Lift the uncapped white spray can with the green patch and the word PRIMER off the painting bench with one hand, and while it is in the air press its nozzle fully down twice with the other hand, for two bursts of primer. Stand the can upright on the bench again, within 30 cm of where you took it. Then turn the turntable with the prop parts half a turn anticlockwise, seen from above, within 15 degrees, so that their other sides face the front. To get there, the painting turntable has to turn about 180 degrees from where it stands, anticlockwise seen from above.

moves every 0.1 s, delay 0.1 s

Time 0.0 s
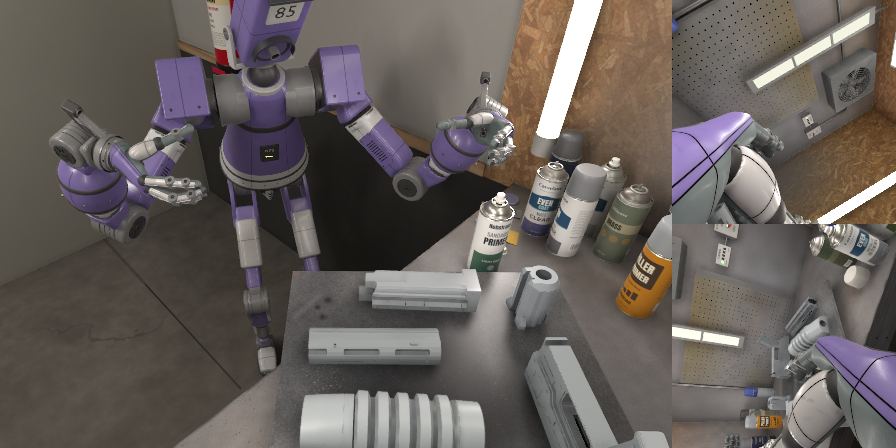C538 R443593413596482520526543414096t515488623i521606624m504606625r487607622e377659457 L561594434421486441440505580096t515512623i521394624m504394625r487393622e555665511

hold
R502500500499500500500 L501501501
R505500501498499501500 L504502502501499500500
R511499503495498502500 L508504503502498499500
R518499504492498503500 L513506505502496498500
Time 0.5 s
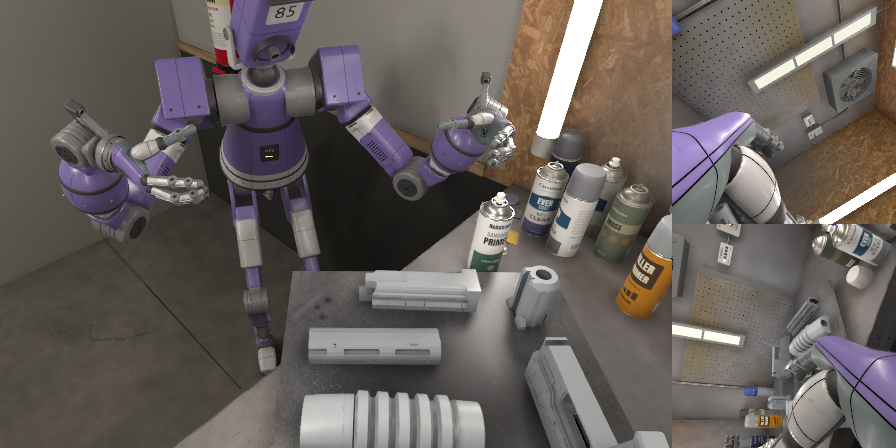C538 R445593414596484522526540412096t515488623i521606624m504606625r487607622e378658457 L563594434421487440439504579096t515512623i521394624m504394625r487393622e555665513

R525500505488497504500 L518509509503495498500
R532500506485496505500 L523512511505493497500
R536499507484495506500 L527515513506492496500
R536499508484496506500e519494487 L529518514506491496500
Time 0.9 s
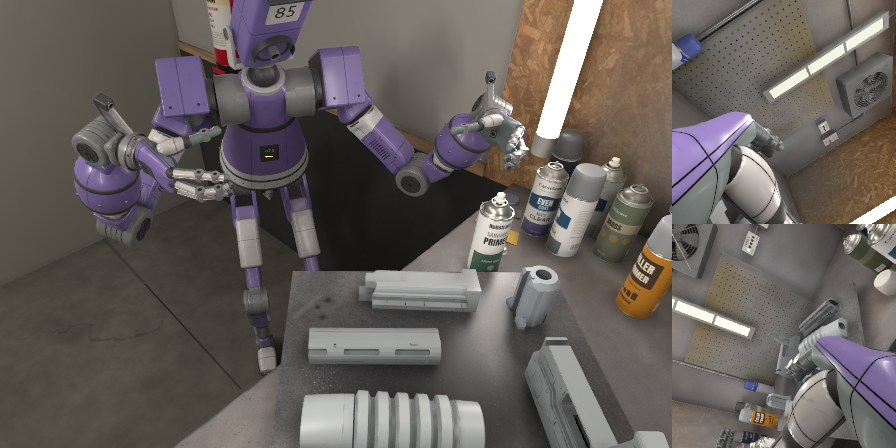C538 R460594417595498530530522407096t515488623i521606624m504606625r487607622e383657453 L574601439428496431430502572096t515512623i521394624m504394625r487393622e557665519

R537499508483496506500e521494487 L530521514506491496500
R537499508483495506500e520493487 L529523513506491496500
R536499508484495507500e519491487 L526526512506491496500
R537499508483495507500 L523530511506490496500
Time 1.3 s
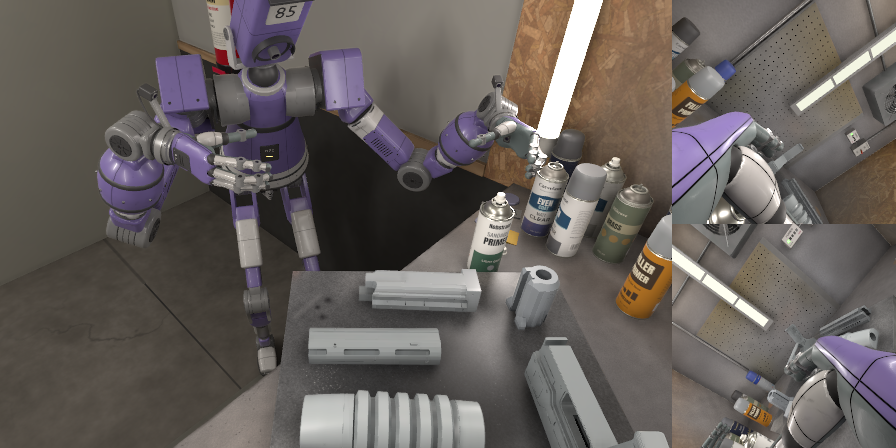C538 R473594420593513535534505406096t515488623i521606624m504606625r487607622e391654447 L585610444437505423423501563096t515512623i521394624m504394625r487393622e558666526

R537498508483496506500 L519533510506491497500
R537499508484496506500 L516536508506492497500
R537499508484496506500 L512537505505493497500
R538499509483495506500 L508539504504494497500
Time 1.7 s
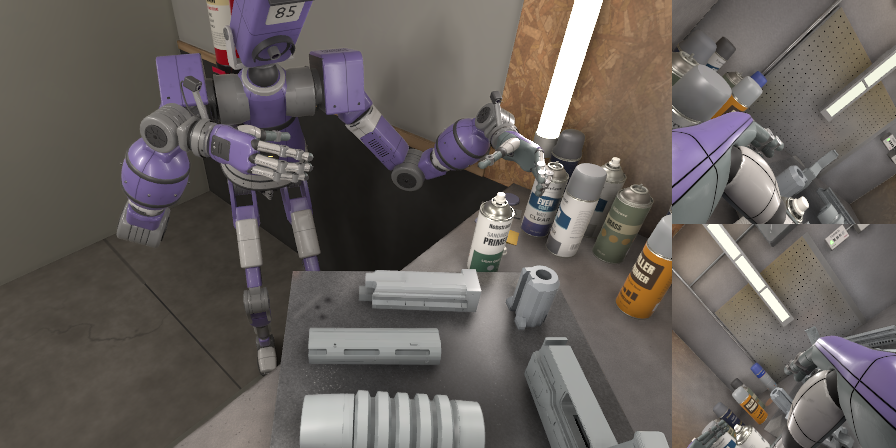C538 R489594424589530535541486410096t515488623i521606624m504606625r487607622e400649442 L592625447447514416416500554096t515512623i521394624m504394625r487393622e553671532

R537499509483495506500 L504538502504495498500e480516506
R535499508484496506500 L501534501503496498500
R533499507485496505500e524488493 L499531500503496498500
R528499507487497504500e521490495 L500524500502497499500
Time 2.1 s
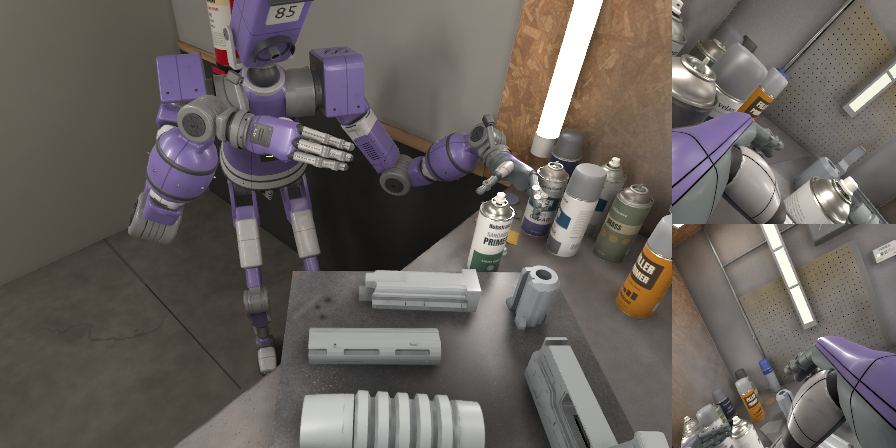C538 R505594427582547532550467420096t515488623i521606624m504606625r487607622e410643438 L593641448454520414412500547096t515512623i521394624m504394625r487393622e545677535

R520499506491498503500e515492497 L499517500501498500500
R513499503494498502500 L500511500501499499500
R506500501497499501500 L499506500
hold
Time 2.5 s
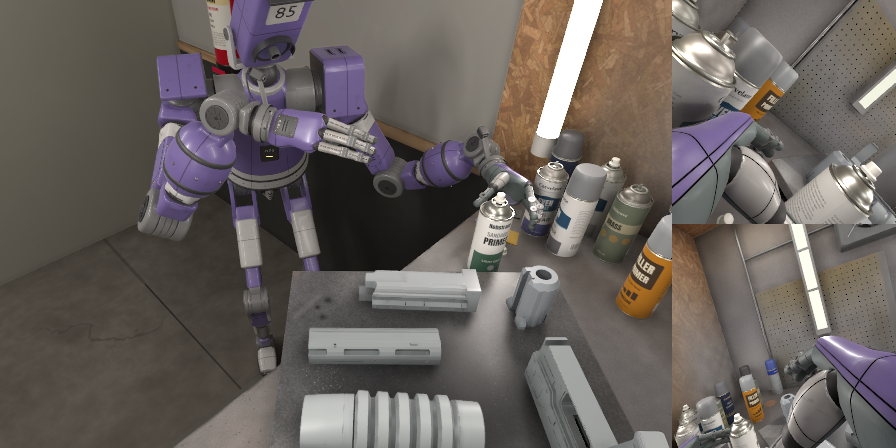C538 R510594429580552530552463424096t515488623i521606624m504606625r487607622e414640437 L593645448455521413411500546096t515512623i521394624m504394625r487393622e542679536

L500500500
R500500500
Lm500501500r500501500
L498500497t500496501i500505501m500505500r500505500
L496501494
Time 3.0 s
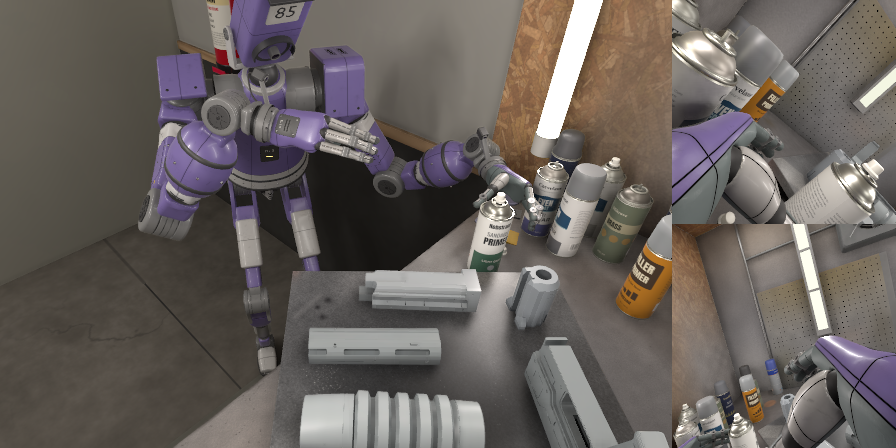C538 R510594429580552530552463423096t515488623i521606624m504606625r487607622e414640437 L593645447455521413411500546096t515511623i521396625m504395625r487395622e542679536

L491502487t500496501i500505501m500505500r500505500
L486503480t500493500i500506500m500505500r500505500
L483504473t500494500m500505500r500505500
L482505470t500495500i500504500m500505500r500505500
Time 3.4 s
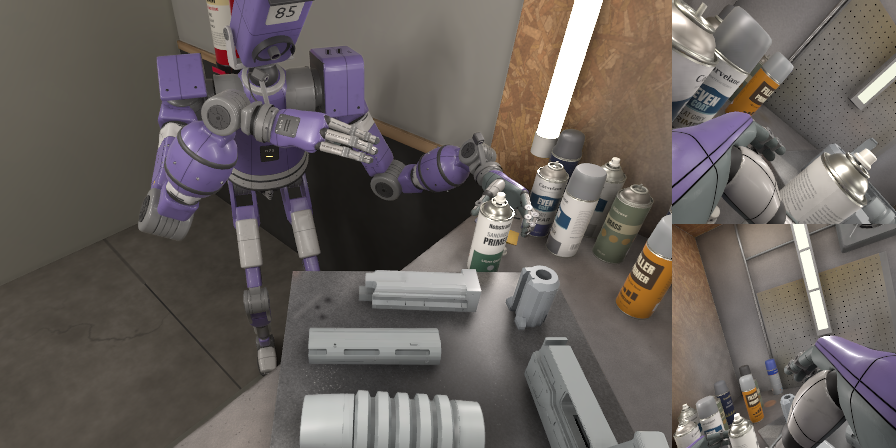C538 R510594429580552530552463423096t515488623i521606624m504606625r487607622e414640437 L588646440455521413411500546085t515503624i521404625m504402625r488402622e540680532

L483505469t500495500i500505500m500505500r500505500
L484504471t500494500i500505500m500505500r500505500
L488502477m500505500r500505500
L491501484t500495500i500505500m500505500r500505500
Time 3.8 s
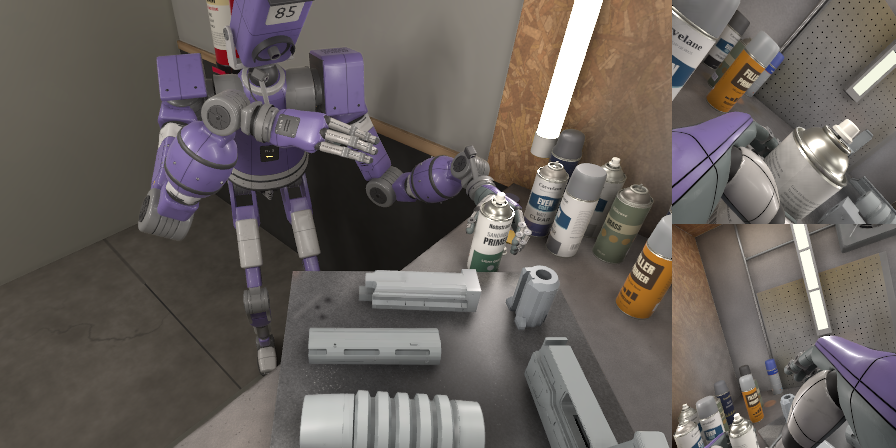C538 R510594429580552530552463423096t515488623i521606624m504606625r487607622e414640437 L581648427455521413411500546072t515497624i521410625m504409625r488409622e537681525

L495500492t500495500i500505500m500505500r500505500
Lt500499500i500505500m500505500r500505500
Li500505500m500505500r500505500
Li500505500m500505500r500505500
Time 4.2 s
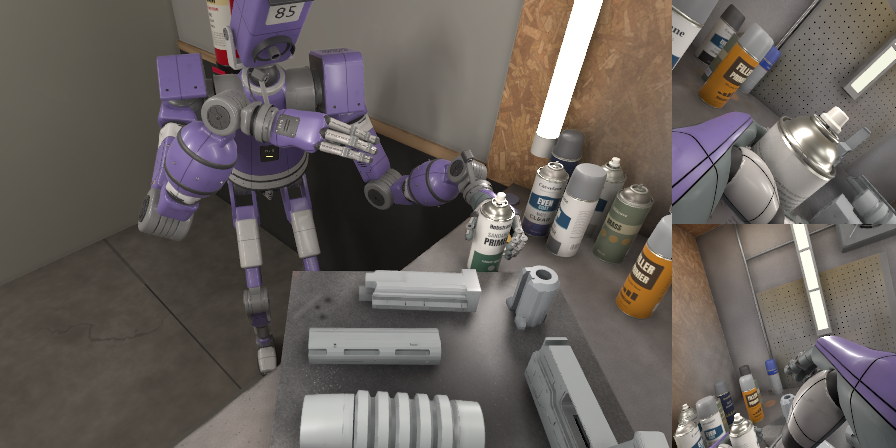C538 R510594429580552530552463423096t515488623i521606624m504606625r487607622e414640437 L580648426455521413411500546065t515495624i521415625m504414625r488414622e537681523

Li500505500m500505500r500505500
Li500505500m500505500r500505500
Rt511507502i500505498m500502500 Li500505500m500505500r500505500
Rt543533499i502515493m500510498r500506498 Li500505500m500505500r500505500
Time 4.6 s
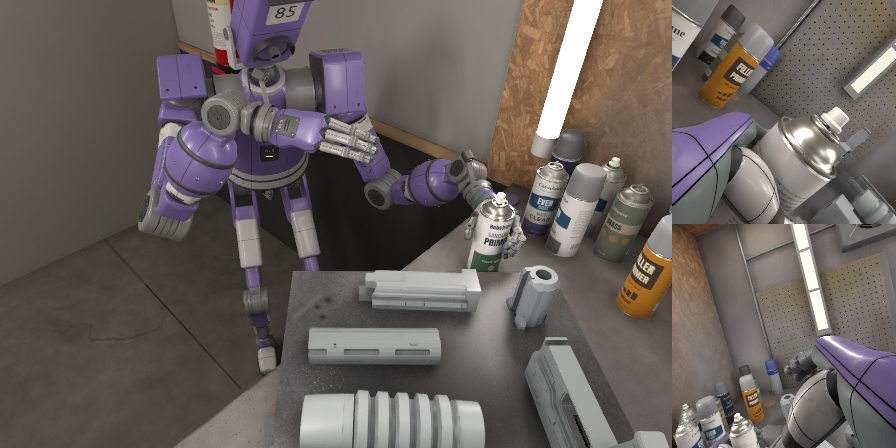C538 R510594429580551530552463423096t521491624i521608623m504608625r487607622e414641437 L580648426455521413411500546058t515495624i521422625m504421625r488421622e537681523

Rt559563483i504530481m500524494r498514495 Li500505500m500505500r500505500
Rt545585463i505529479m500538483r496528485 Li500505500m500505500r500505500
Rt502586452i504524478m500535480r496530480 Li500505500m500505500r500505500
Rt484556466m501517488r497521484 Li500505500m500505500r500505500
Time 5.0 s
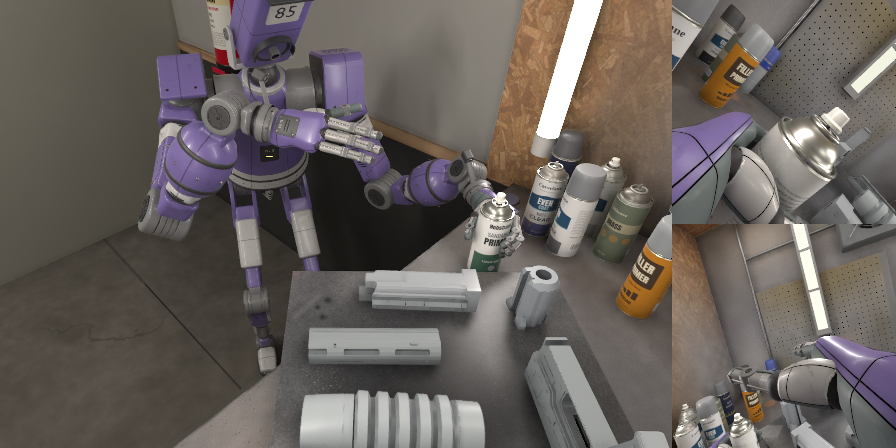C538 R510594429580552530552463423051t578575592i526638604m504645611r484634608e414640437 L580648426455521413411500546053t515495624i521428625m504427625r488426622e537681523

Rt484526484i501503496m501508492r499507494 Li500505500m500505500r500505500
Rt492507497i498495505m500499500r500499500 Li500505500m500505500r500499500
Rt495491507i492469522m499472516r500481514 Li501500500m500505500
Rt489476512i491437526m499419514r503436517 Li500499500m500505500r500498500
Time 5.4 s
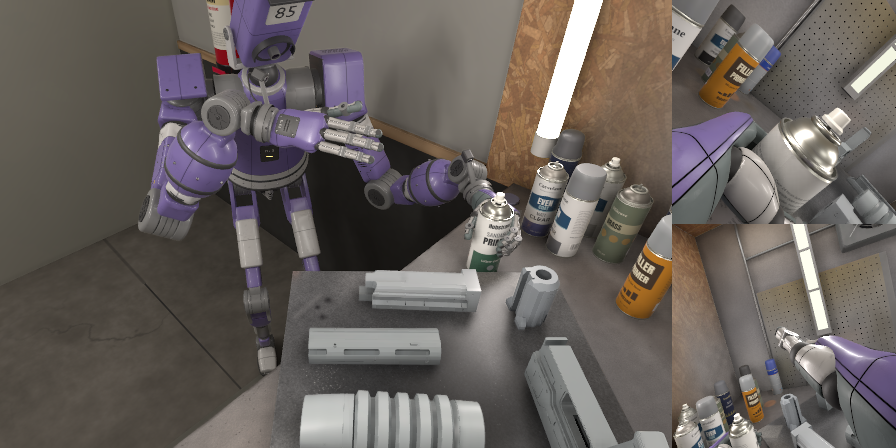C538 R510594429580551530552463423017t559596582i521621617m504634617r483630610e414640437 L580648426455521413411500546049t515496624i521431626m504434625r488427622e537681523

Rt478462509i494427517m502400476r506407486 L500500499m500505500
Rt464457497i498441502m503427455r506422452 Lm500505500
Rt466458496i500471497r504463449 Lt500494500i500503499m500500499r500501500
Rt468457494i500488498 Lt500491500
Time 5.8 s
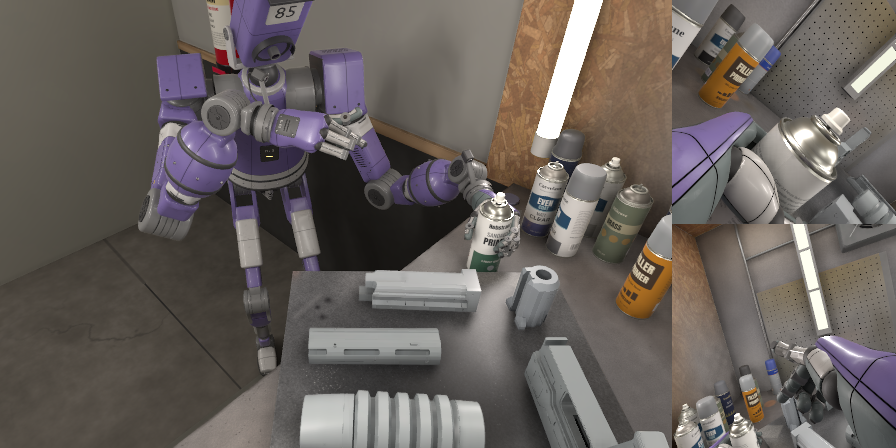C538 R510594429580551530552463423000t552587590i516559627m506544582r490540574e414641437 L580648426455521413411500546047t515496624i521431625m504437626r488427622e537681523

Rt473459491i499494499m500499494 Li500504499m500500499
Rt473458490m500500495r500500498 Li500503500m500503499r500501500
R501500500t475459491i498494498 Lt501481499i500511498m500508498r500503499
R504500501498500501500t475459490 L500497500t502463493i499521493m500512495r500505499
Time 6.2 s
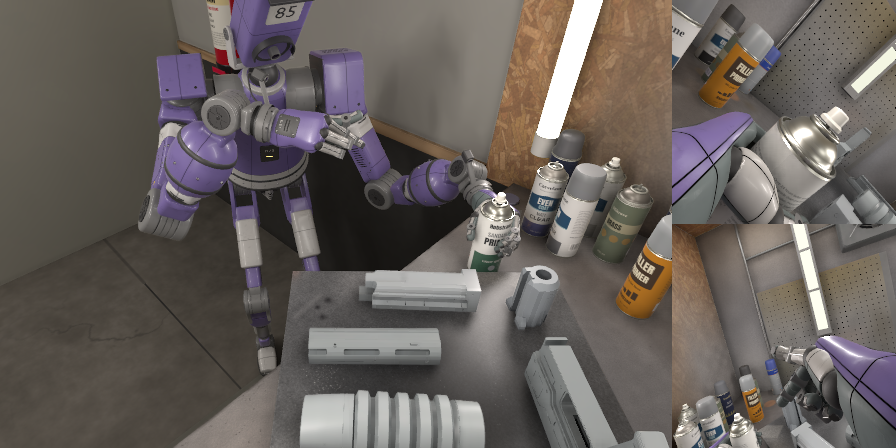C538 R510594429580552530552463423000t551587591i515560627m506544574r490540567e414640437 L580648426455521413411500546039t515489624i521433625m504437625r488428621e537681523

R508499502496499502500t476459491i497495499 L500493500t504452486i499527489m500515493r500507498
R514499504494498503500t486457484 L500486500t504457487i499526490r500507498
R521499506491497503500t491465493i497496498e507485495 L500479501t505462489r500508498
R528499507487496504500t496490498i497498499e509477494 L499472501i499523493
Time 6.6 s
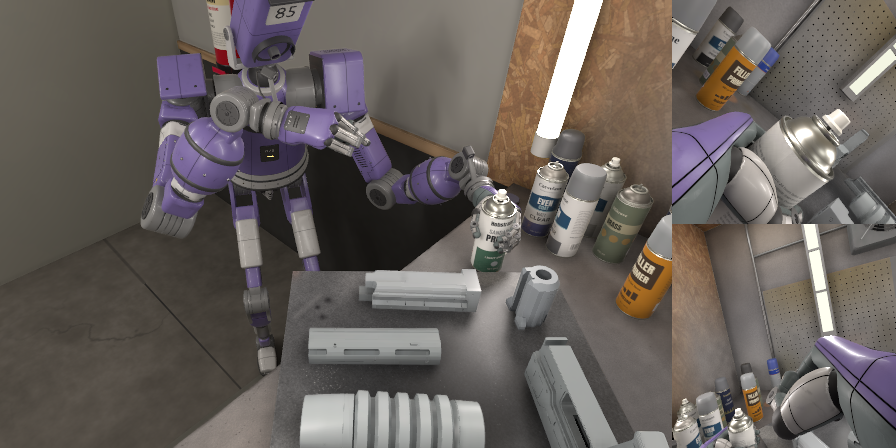C538 R517594430577558526556457430000t527547580i516553626m506544574r490540567e417636436 L580642426455521413411500546029t514482622i521435623m503440624r487431621e539680522

R533499508485496505500t498495499i498496499e511471493 L497466502
R536499510484496506500t498497500i499496499e512464493 L491463503499501500500
R536499510484496506500t498498500i499496499e512462494 L484465505498501501500
R535498509483495506500t498499500 L475470508497502502500
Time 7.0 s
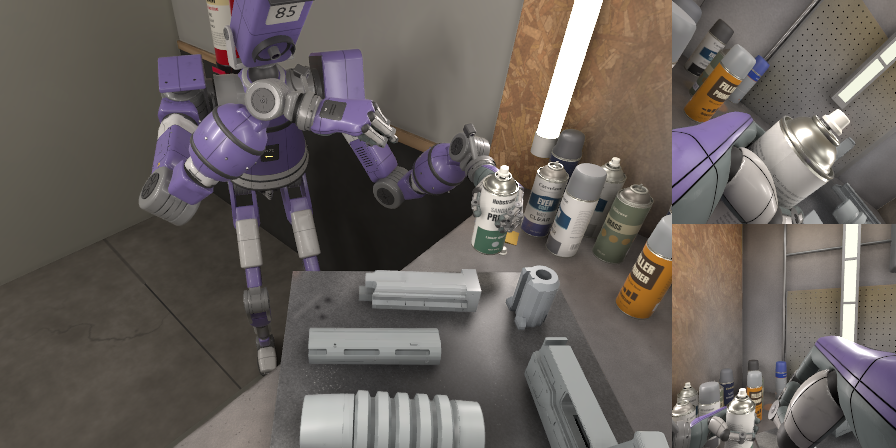C538 R532594434570570516565448445000t525543580i517549625m506544574r490540567e422622433 L575627427454518413412500547030t514482622i521435623m503440624r487431621e543676518

R537499509483495506500t497500500i499499499 L469478510497502502500
R537499510484496506500 L468488510497503502500
R537499511483496506500t497501500i499500500 L467494510497503502500e482510501
R535499511483495506500t500501500 L473498509497503501500t506462490i499524492
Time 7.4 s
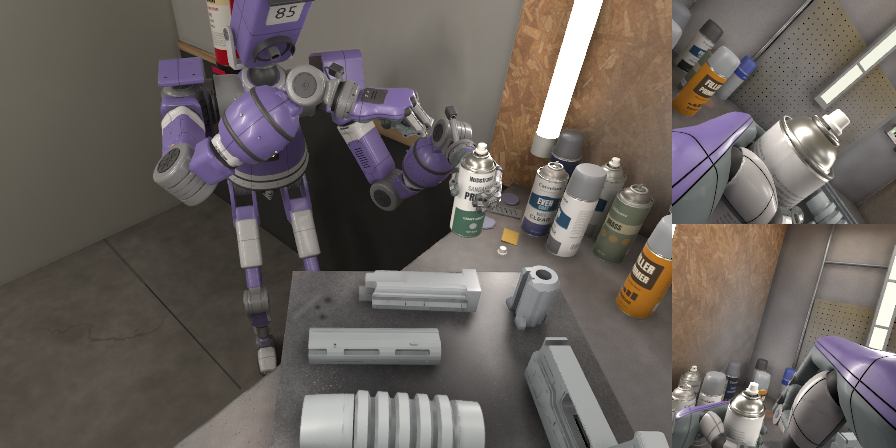C538 R547594437562578503573443463000t522544580i517546624m506544574r490540567e434612435 L562622431451513414413500550030t514483622i521435623m503440624r487431621e538679517

R535499510484495505500t500501500e524469510 L478499507498502501500
R530500508487497504500t499500500e516468509 L487499504499501501500
R523500506490498503500i500501500e514471509 L492499502499501500500
R515500504493498503500i500499500e510481507 L496499501
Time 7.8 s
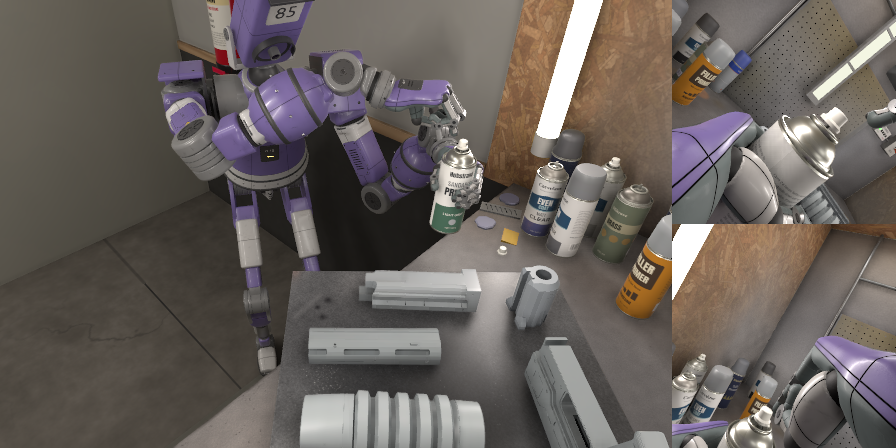C538 R558595440558581492578442476000t522544580i517548624m506544574r490540567e443600439 L557622433449511414414500551030t515483622i518434623m503440624r487433621e534681518

R509498503495498501500i500501500e505488505
Ri500501500e502496501
hold
Ri500499500
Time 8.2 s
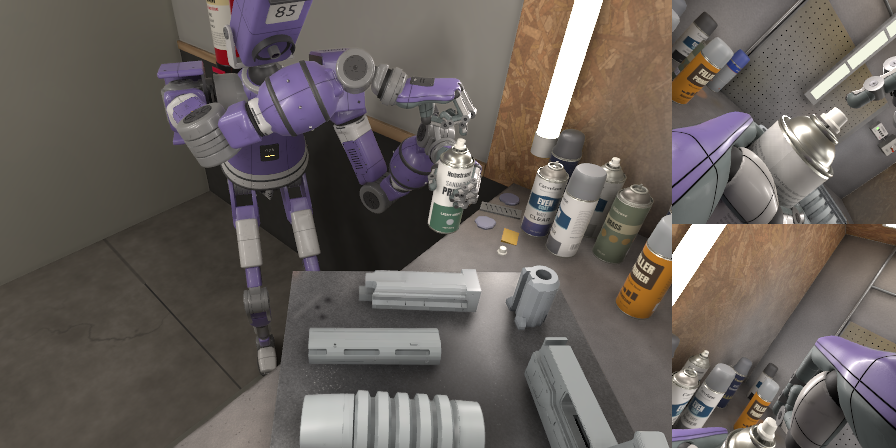C538 R560594441557581489579442480000t521544580i517548624m506544574r490540567e444597441 L557622433449510415414500551030t515483622i518434623m503440624r487433621e533681519

Ri500498500
R500500500i500499500
R499504499i500501500e498498500
R498508499e495497498
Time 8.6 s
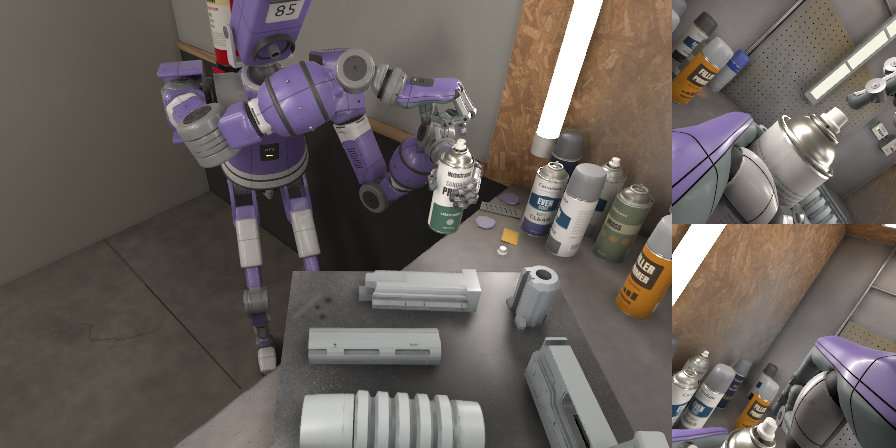C538 R560596440557582490579442480000t521544580i517546624m506544574r490540567e444597440 L557622433449510415414500551030t515483622i518434623m503440624r487433621e533681519

R498513499e492498497
R498516500i500502501e491496497 Lt503462490i502523493m502511495r501507498
R498522500i500501500e492498497
R499524499i499502501
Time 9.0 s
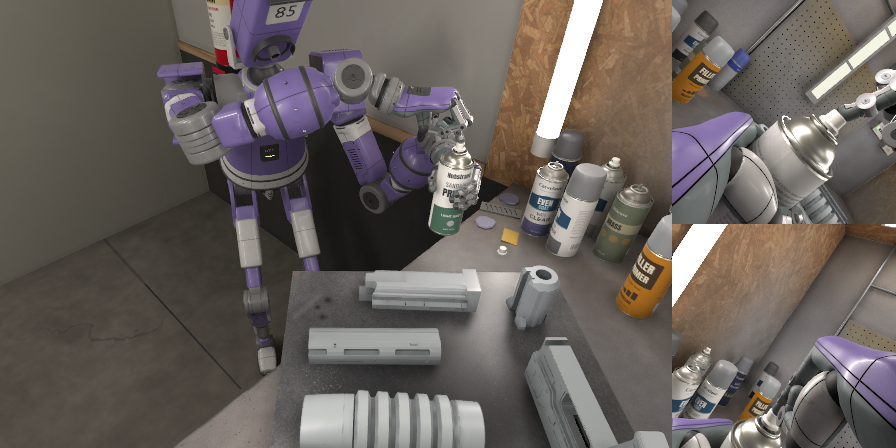C538 R559600441558581490578441481000t521544580i517548625m506544574r490540567e440595439 L557624433449510415414499551030t511482622i521435624m505440624r487431621e533682519

R500523498 L499494501500500499500t506461489i499524492m500510496r501506499
R501523498i499502501
R501521498i500499500
Ri501496499
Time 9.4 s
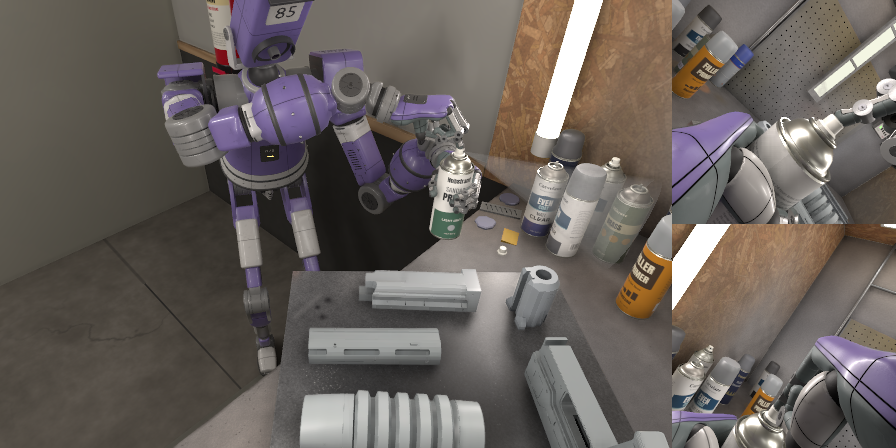C538 R559602441559580490578440481000t521544580i516554626m506544574r490540567e439596438 L557625432448509415414497552029t510482622i519434623m503440624r488432622e532682519

Ri501496499
Ri501494498
R503515497i501493498
R503511497
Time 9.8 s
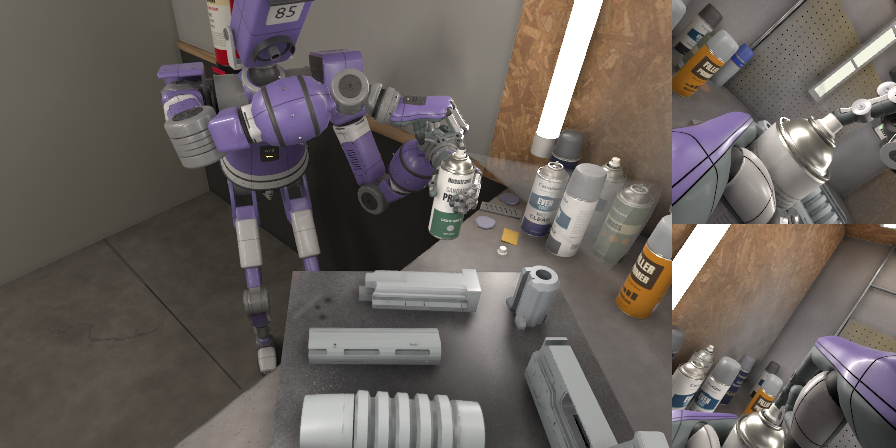C538 R559602441559580490578440481000t521544580i516555627m506544574r490540567e439596438 L557625432448509415415497552029t510482622i519434623m503440624r488432622e532682519

R503504498i501490497
R503493498e503480506
R503486499i501491497e503470509
R502484499500501502500i501491497e501473509
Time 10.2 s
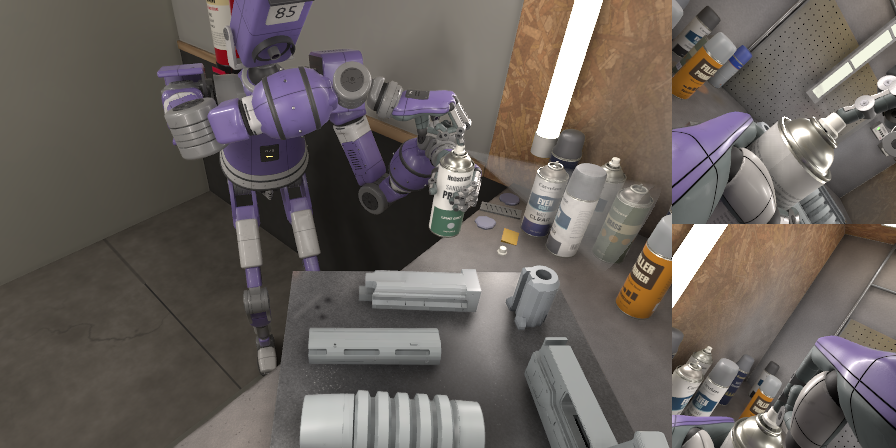C538 R559597440557581490579442480000t521544580i517546624m506544574r490540567e439589441 L557622433449509415414500552029t511482622i520435623m504441624r488432621e533681519

R502488500i501492497e501483507
R501492500i500499500e501490504
Ri500502501
hold
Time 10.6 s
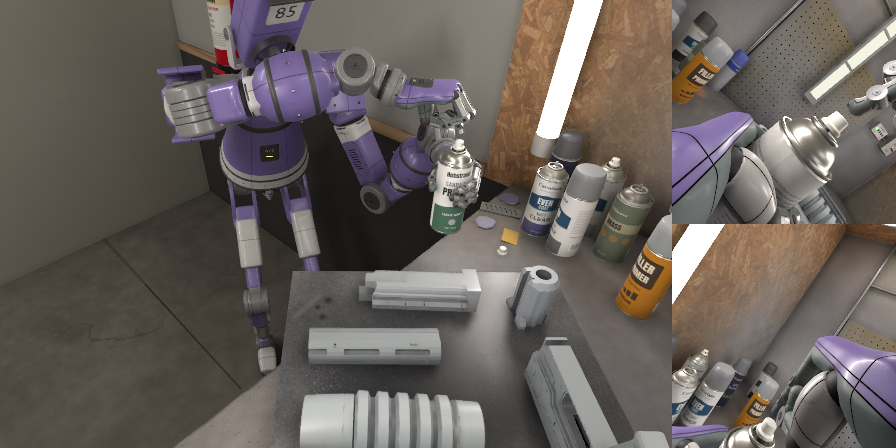C538 R560594440557582489579442480000t521543580i518544623m506544574r490540567e440584442 L557622433449510415414500551029t511482622i520435623m504441624r488432621e533681518

Ri500502501
R499501500i499502501
R497504500i499502501
R496508500
R497513500
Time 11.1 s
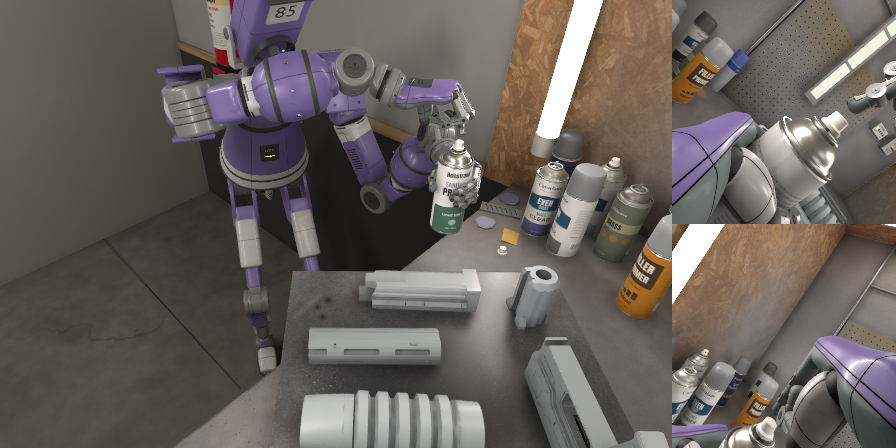C538 R559596440557582489579442480000t521544580i517547624m506544574r490540567e439585442 L557622433449510415414500551029t511482622i520435623m504441624r488432621e533681519

R498518500
R499521500
R500523499
R501523499i500499500
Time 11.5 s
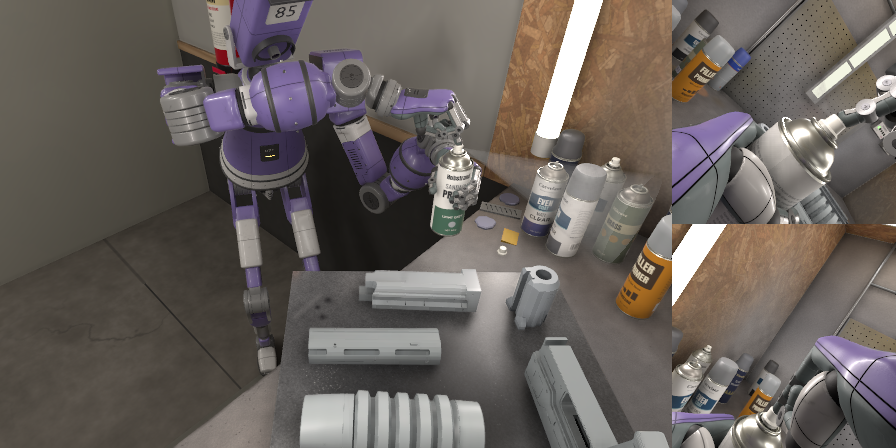C538 R558600440558581489578441480000t521544580i517549625m506544574r490540567e438588440 L557624433449510415414499551029t509482622i520435623m504440624r488432622e532682519

R501523499
Ri501496499
R502518498i501495499
Ri502491497
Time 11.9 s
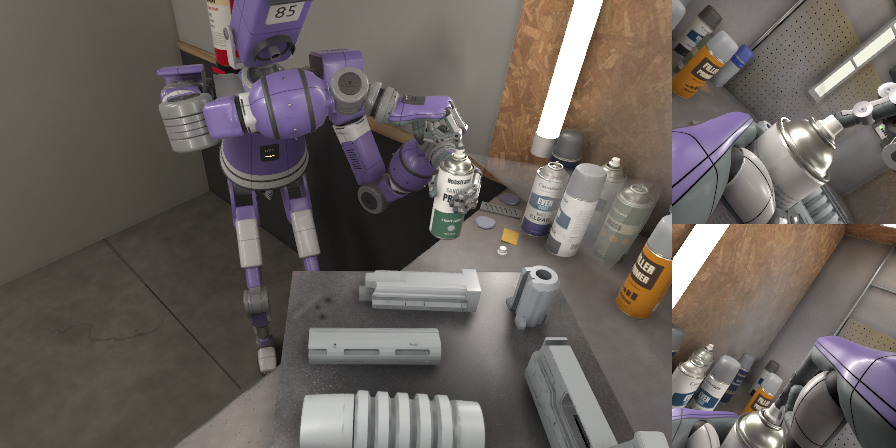C538 R558602441559580489578440481000t521544580i516555627m506544574r490540567e437590439 L557625432448509415414497552029t509482622i519434623m503440624r488432622e532682519

Ri501489497
R502516498i501491497
R502511498i501490497
R502504498i501491497
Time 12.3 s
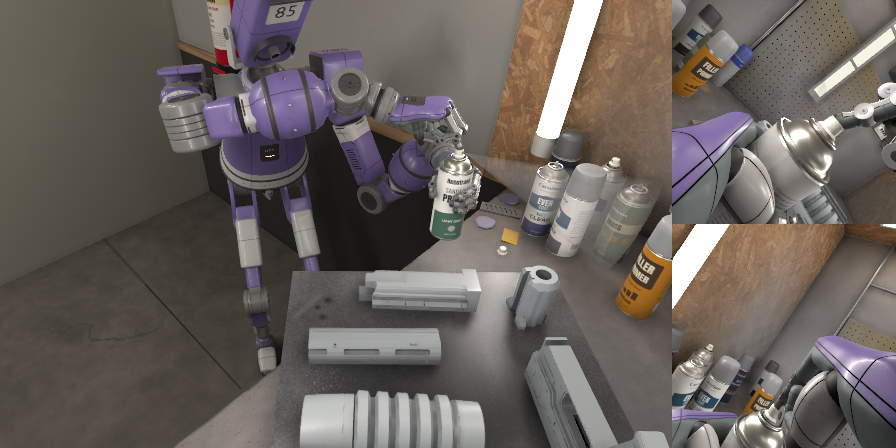C538 R558602441559580489578440481000t521544580i516554626m506544574r490540567e437590439 L557625432448509415414497552029t508482622i519434623m503440624r488432622e531682519

R502492499
R501481499i502489496 L500492502
R496474499 L504495503
R488473498500501500500i501492497 L510501505503499499500
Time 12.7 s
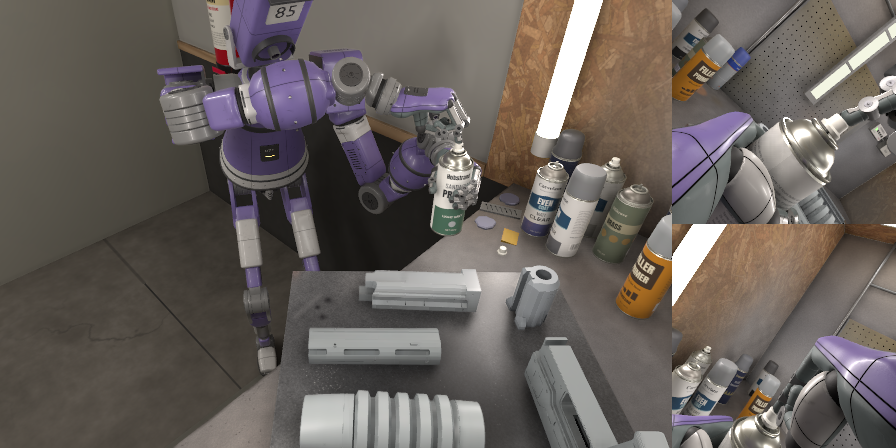C538 R558596440557582489579442480000t521544580i518545623m506544574r490540567e438584442 L557622433449509415414500552029t511482622i520435623m504441624r488433621e533681519

R474480496500503500500i500502501 L518504508504498499500
R461491494500505500500i499505502 L526506511504497500500
R452498493500506500500i499503501 L534509514504497501500
R447500492500506500500i500502501 L538513516503497501500
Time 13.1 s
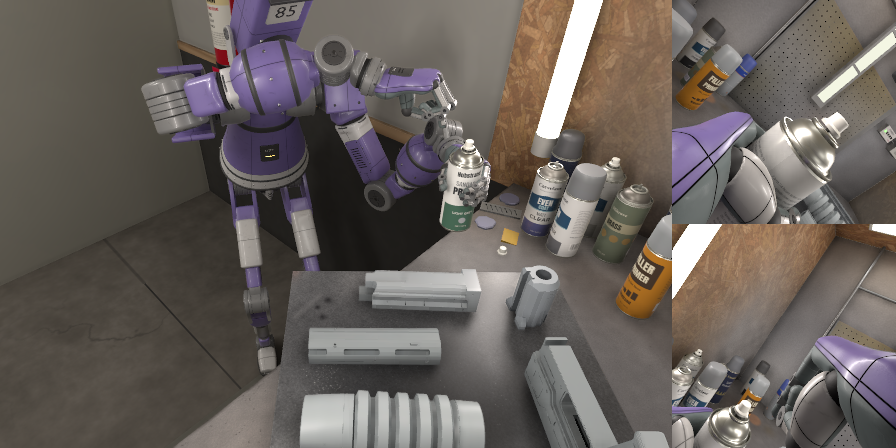C538 R543589438556581486577442475000t521544580i518545624m506544574r490540567e425581439 L568625437452513413413497548029t511482622i520435623m504441624r488433621e538680523

R444500492501506501500i500502501 L535521515503497500500t506461489r500505499
R444500492501506501500e448499499 L524529510503497500500
R444499492500506501500e448499503 L512535505
R444500491500506500500e447502506 L504536502
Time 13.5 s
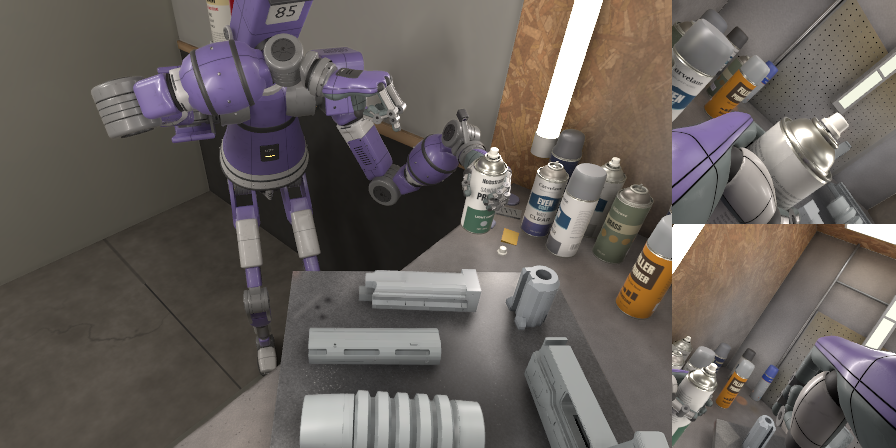C538 R520589434555581481575442468000t521544580i518547624m506544574r490540567e403582438 L579636442455516412411495545029t510482622i520435623m504441624r488433621e537681529

R444500491501506500500 L501530501
R448500492501505501500 L500521500
R454500493500505501500 L500515500
R463500495500504501500 L499510500
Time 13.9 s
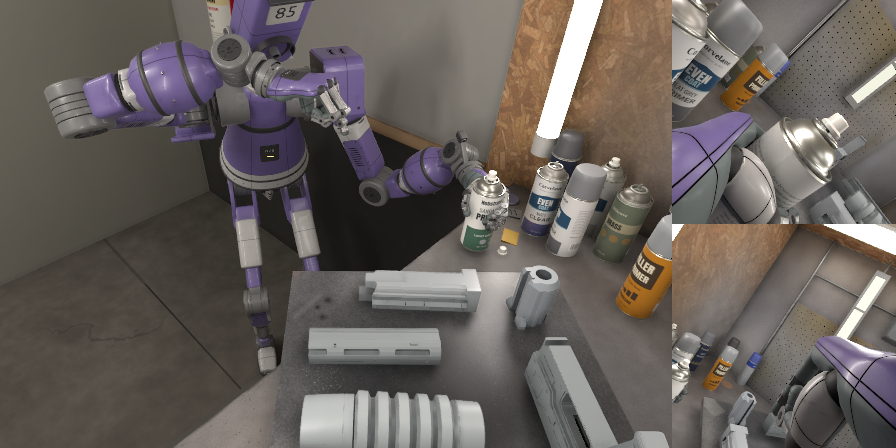C538 R500589431554581477572442463000t521544580i518547624m506544574r490540567e383585442 L579646442455515412411496545029t510482622i520435623m504441624r488433621e531684532

R474500497 L500505500t505461489m501509496r500506498
R485500497500501501500
R494501498
R499500499500501500500
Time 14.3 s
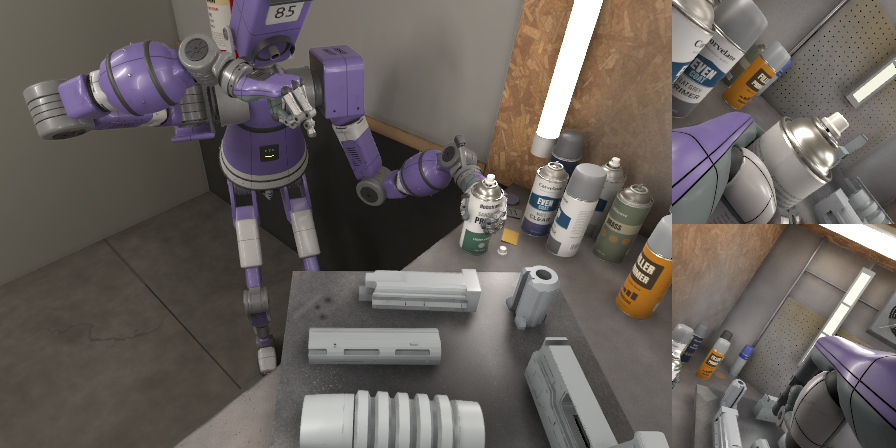C538 R491589429552582475572442460000t521544580i518547624m506544574r490540567e376586444 L579647442455515412411496545029t511482622i520435623m505441624r488433621e531684533

hold
hold
hold
hold
R501500499
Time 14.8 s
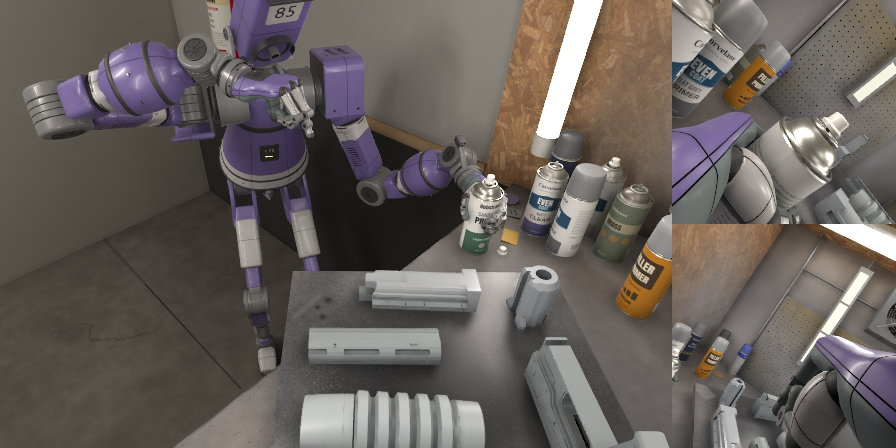C538 R490589429552582475571442460000t521544580i518547624m506544574r490540567e376586444 L579647442455515412411496545029t511482622i520435623m505441624r488433621e531684533

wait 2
R501500499 L500503499t503463490i500522493m500508496r500505499
L500503499500500501500t501482497i500511497m500504498r500503499
L500502499t501500500i499500500m500500501r500501500
Lt500501500i499499500m500499500r500499500
Li499498500m500498500r500498500
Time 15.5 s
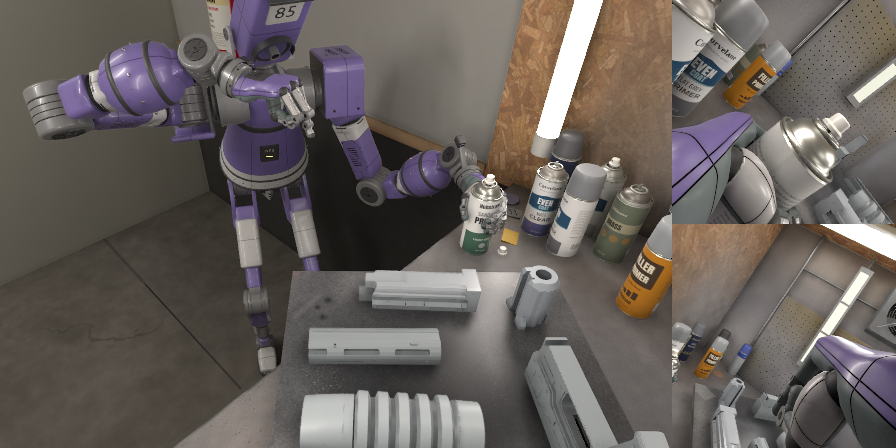C538 R491589429552582475571442460000t521544580i518547624m506544574r490540567e376586444 L579647442455515412411496545033t511484622i521433623m505440625r488432622e531684532

Lt500501500i500499500m500498499r500498500
Lt500502500i500498500m500497500r500497500
Lt502508501i500489501m500486500r500487500
L500500500t504515502i500480502m500479501r500481499
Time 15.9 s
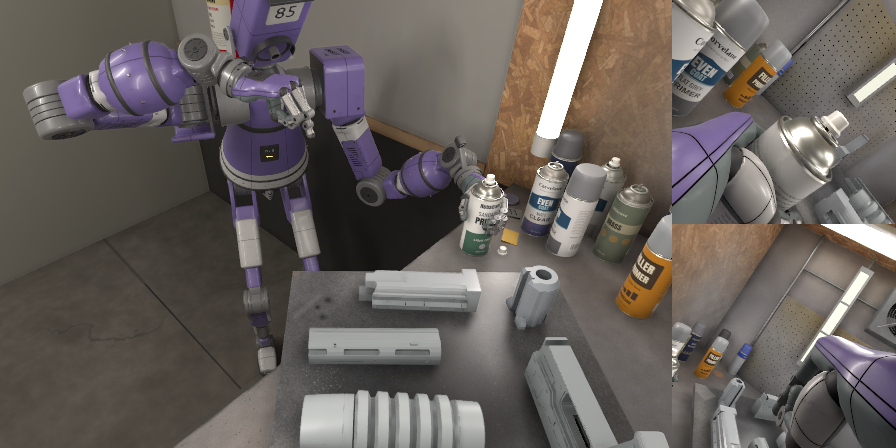C538 R491589429552582475571442460000t521544580i518547624m506544574r490540567e376586444 L579647442455515412411495545042t511488622i520428624m505434624r488426622e531684532

Ri499501500 Lt504519501i500475501m500476501r500480500
Rt500501506i499508502m500500503 Lt503517501i500481501m500476501r499483500
Rt498494527i498527505m499504520r500499511 Lt501510500i500488500m499482500r499488500
Rt496471542i498545503m498525542r499505534 Lt500503501
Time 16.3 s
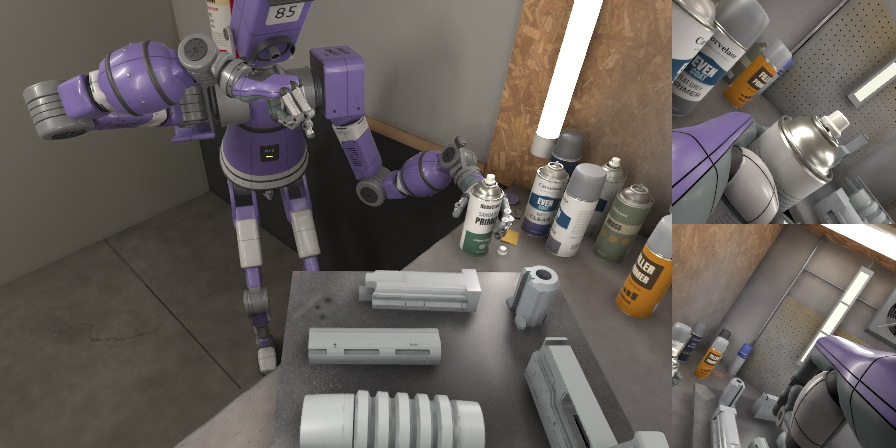C538 R491589429552582475571442460000t521544584i517549625m506544576r490540567e376586444 L579647442455515412411495545088t515508624i521403626m505407626r488405622e531684532

Rt495452536i503546500m498549545r498538553 Lt500498501
Rt496451517i503530497m498557530r496564542 Lm500499500
Rt498470502i502521495m500535510r498559520
Rt499486498i503511497m500519501r501530503 Lt500498500
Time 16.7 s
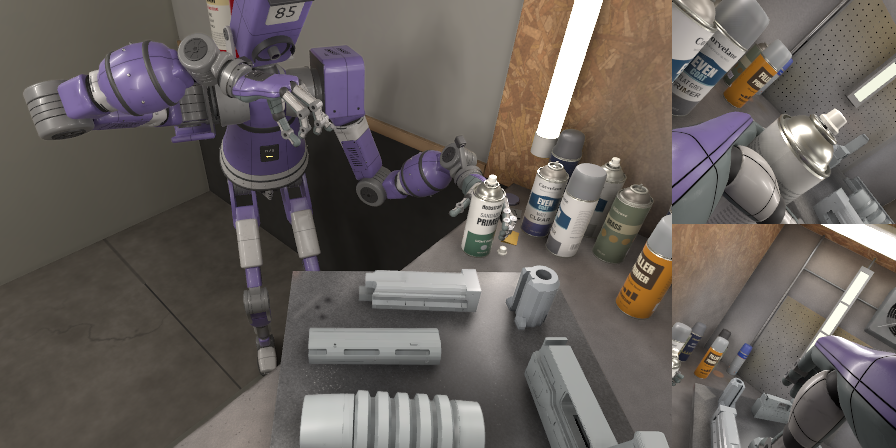C538 R491589429552582475571442460090t515493624i519597627m504599626r486595623e376586444 L579647442455515412411495545092t515507624i521400625m504400625r487400622e531684532

Rr501512498
Rm500505499
L501500501
L502500504
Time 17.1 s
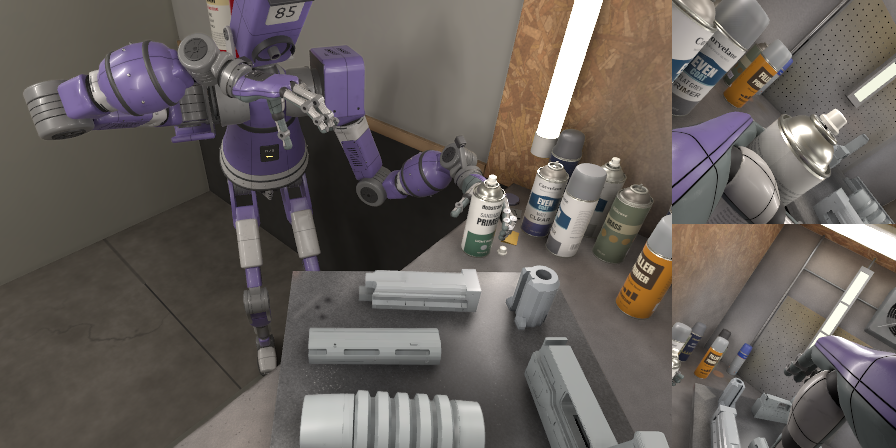C538 R491589429552582475571442460096t515488623i521604625m504606625r487606622e376586444 L579647442455515412411495545091t515506624i521400625m504400625r487400622e531684533

L505500509
L509498517e503499508
L513496525e506498512
L516492532e509496516
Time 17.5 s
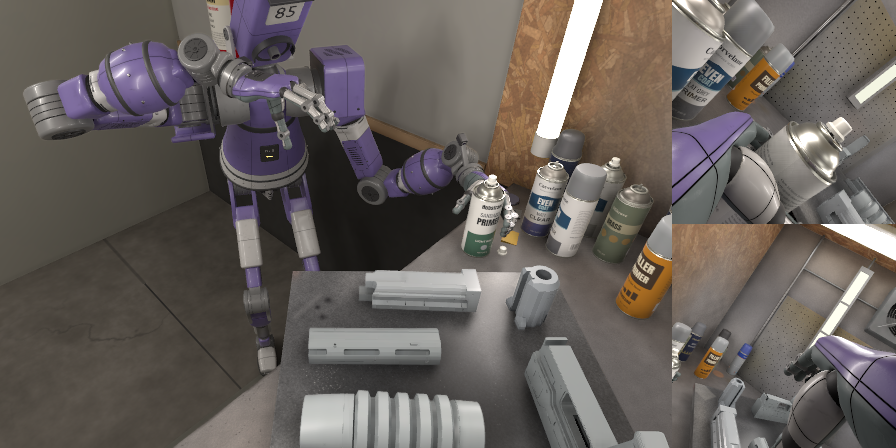C538 R491589429552582475571442460096t515488623i521604625m504606625r487607621e376586444 L582646449455515412411495545091t515506624i521400626m504400625r487400622e532684536

L517489535
L516489531
L513491524
L509493517
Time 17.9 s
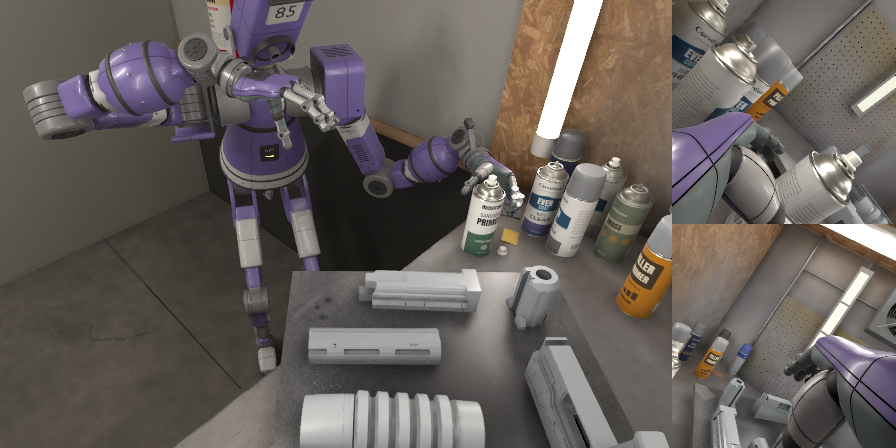C538 R491589429552582475571442460096t515488623i521604625m504606625r487607621e376586444 L588642461455515412411495545091t515506624i521400626m504400625r487400622e537682542

L504495510
L502498504
hold
hold
